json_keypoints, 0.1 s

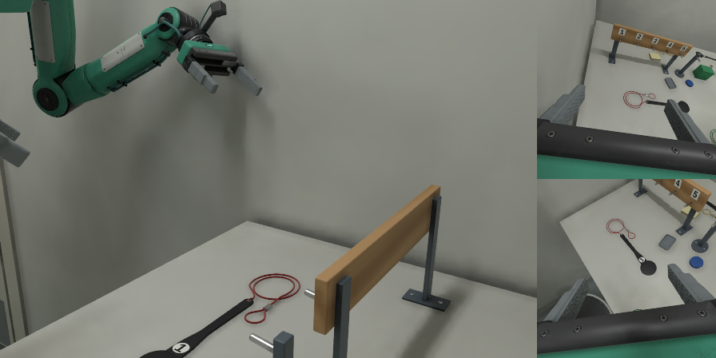R 387 -279 1106, 54 51 -67, 70 -71 2, 110. L 490 203 1111, 75 -44 -50, -42 -89 15, 110. Camera 845 -781 1258, -27 92 -30, 96 28 1
{"right": {"points": [323.0, -340.4, 1187.2, 341.6, -233.2, 1104.8, 433.2, -325.4, 1108.0]}, "left": {"points": [400.3, 255.0, 1170.7, 462.9, 144.6, 1120.4, 517.8, 260.9, 1101.5]}}

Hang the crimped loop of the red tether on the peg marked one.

{"right": {"points": [323.0, -340.1, 1179.3, 341.6, -232.9, 1096.9, 433.2, -325.1, 1100.2]}, "left": {"points": [400.3, 255.2, 1162.8, 462.8, 144.8, 1112.6, 517.8, 261.1, 1093.7]}}
